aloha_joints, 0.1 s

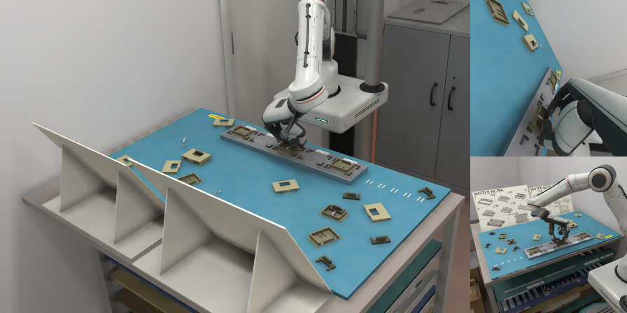R joints -33 33 90 -62 123 78, 461 180 50, -44 -2 -90, -3 -100 4, 7, tips 24 46 155, 25 85 157, 9 64 89, -15 61 79, -31 59 72. Torso joints 427. Base. Camera 1700 1137 904, -63 -60 -50, -66 75 -7
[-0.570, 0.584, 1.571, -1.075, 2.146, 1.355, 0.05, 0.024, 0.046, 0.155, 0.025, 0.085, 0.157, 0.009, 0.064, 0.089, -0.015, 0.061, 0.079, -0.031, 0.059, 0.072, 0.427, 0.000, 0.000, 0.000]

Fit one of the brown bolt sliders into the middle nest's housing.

[-0.570, 0.589, 1.567, -1.076, 2.148, 1.355, 0.00, 0.025, 0.053, 0.152, 0.027, 0.078, 0.154, 0.009, 0.064, 0.089, -0.015, 0.061, 0.079, -0.030, 0.059, 0.073, 0.427, 0.000, 0.000, 0.000]
